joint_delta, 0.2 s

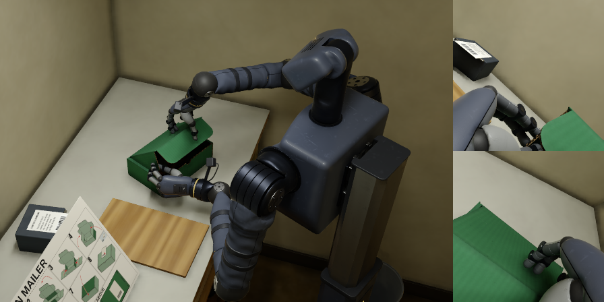R joints 67 21 -71 100 46 -94 68, 532 -23 166, -19 -1 -98, 98 4 -19, 70, tips 14 4 125, 24 89 125, 6 90 125, -10 40 66, -22 39 59. L joints 0 11 -43 103 -75 -65 160, 528 105 108, 95 -28 -18, -30 -94 -14, 3, tips 15 -38 124, 23 -56 126, 6 -55 123, -10 -43 56, -22 -42 51. Torso joints 780. Base. Camera -499 1075 1486, 45 -58 -68, -76 -64 4

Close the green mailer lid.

Rt500500500i500499500m500499500r500500500l500500500 L501523499512515525488506t500502500i500497500m500497500r500500500l500500500 B500500500
